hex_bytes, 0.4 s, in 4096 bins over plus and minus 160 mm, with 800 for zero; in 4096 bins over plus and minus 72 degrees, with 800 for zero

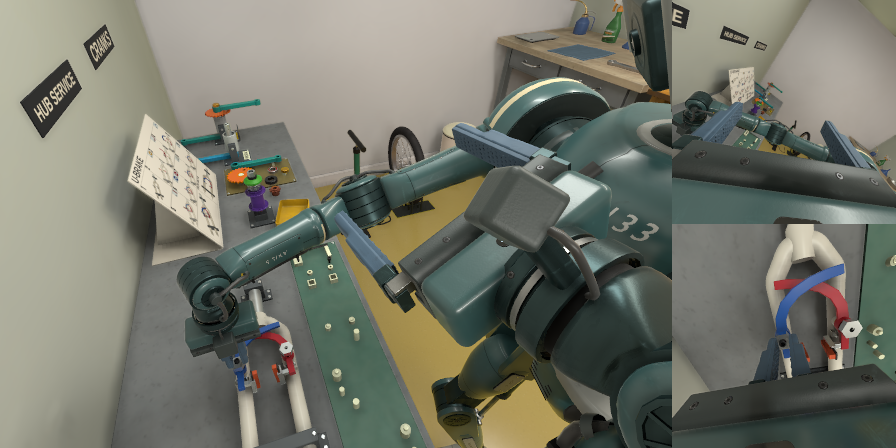R -214 597 353, 0 100 1, 95 0 32, 15. L 50 160 243, -43 7 90, 82 -38 42, 110. Base. Camera 1518, -3 63 77, 100 5 0

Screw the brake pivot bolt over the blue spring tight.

7FF80780380580925ADC1800800800800800800000800800800
